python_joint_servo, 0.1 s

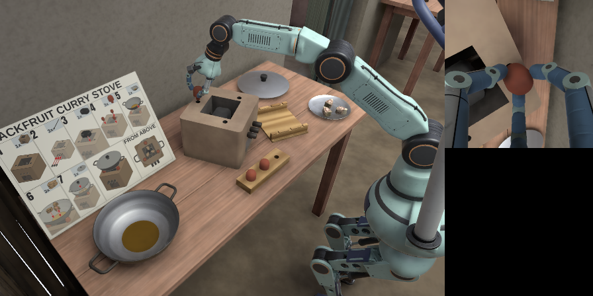R joints -8 40 39 2 68 51, 707 109 234, 36 11 -93, 69 -70 18, 31, tips 0 -24 146, 20 12 146, -21 12 147. Torso joints 191. Base. Camera 117 963 899, 37 -64 -68, -87 -50 0
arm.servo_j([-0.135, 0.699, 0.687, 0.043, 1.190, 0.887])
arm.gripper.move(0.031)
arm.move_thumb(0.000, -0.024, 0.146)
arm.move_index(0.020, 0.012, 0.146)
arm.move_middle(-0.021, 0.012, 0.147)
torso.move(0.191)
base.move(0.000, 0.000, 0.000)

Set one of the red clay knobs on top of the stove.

arm.servo_j([-0.135, 0.697, 0.705, 0.044, 1.175, 0.886])
arm.gripper.move(0.017)
arm.move_thumb(0.000, -0.015, 0.142)
arm.move_index(0.008, 0.005, 0.140)
arm.move_middle(-0.008, 0.005, 0.141)
